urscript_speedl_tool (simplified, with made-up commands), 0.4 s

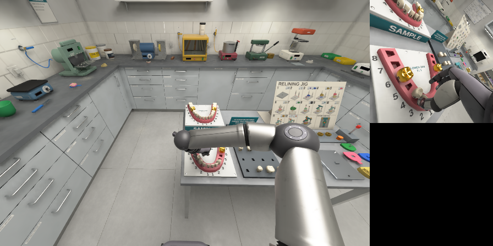R 77 512 336, 0 100 0, 89 0 46, 27, tips 13 12 104, 12 67 106, 5 37 59, -8 34 53. Base. Camera 566, 0 67 74, 100 0 0

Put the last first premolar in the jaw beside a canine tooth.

speedl(in_tool([-0.154, 0.176, -0.010, 0.00, 0.00, -0.86]), a=5)
rq_move(168)
set_thumb([0.000, 0.000, 0.000])
set_index([0.000, 0.000, 0.000])
set_middle([0.001, -0.001, 0.003])
set_ring([0.000, 0.000, 0.000])
set_base([0.000, 0.000, 0.000])
